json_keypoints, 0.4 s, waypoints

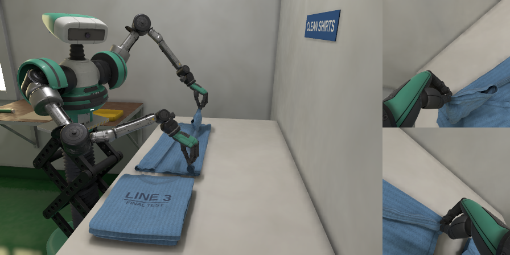R 586 3 65, 5 1 -100, 97 25 5, 0, tips 15 38 125, 22 49 125, 8 48 126, -13 47 122, -28 49 109. L 439 482 162, -1 -1 -100, -97 -24 2, 0, tips 14 -44 125, 21 -52 126, 1 -50 125, -12 -47 121, -28 -49 109. Base. Camera 1028 -1014 589, -37 87 -32, 92 40 0
{"right": {"points": [580.4, 1.7, 184.8, 576.7, 0.9, 64.5, 596.0, 6.0, 65.5], "thumb": [15.4, 37.7, 125.3], "index": [21.7, 48.7, 125.1], "middle": [7.8, 48.0, 126.1], "ring": [-12.8, 47.4, 121.7], "little": [-27.8, 49.0, 109.2]}, "left": {"points": [440.6, 483.1, 282.2, 429.2, 480.0, 162.4, 448.6, 484.8, 162.1], "thumb": [14.1, -43.7, 124.6], "index": [21.3, -52.2, 126.2], "middle": [1.5, -50.2, 125.5], "ring": [-12.5, -47.1, 121.5], "little": [-27.9, -48.9, 108.9]}, "base": [0.0, 0.0, 0.000]}

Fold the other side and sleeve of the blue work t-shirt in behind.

{"right": {"points": [580.4, 1.5, 188.3, 579.7, 1.5, 67.9, 599.0, 6.5, 69.4], "thumb": [19.7, 76.3, 105.5], "index": [18.2, 28.1, 115.2], "middle": [4.7, 37.2, 120.1], "ring": [-12.7, 47.6, 121.7], "little": [-27.8, 49.7, 109.1]}, "left": {"points": [458.5, 490.5, 291.8, 447.3, 487.2, 171.9, 466.7, 492.3, 171.6], "thumb": [19.8, -79.3, 105.0], "index": [18.8, -30.7, 115.9], "middle": [4.6, -39.3, 119.5], "ring": [-12.5, -47.5, 121.5], "little": [-27.8, -49.5, 108.9]}, "base": [0.1, 0.0, 0.000]}
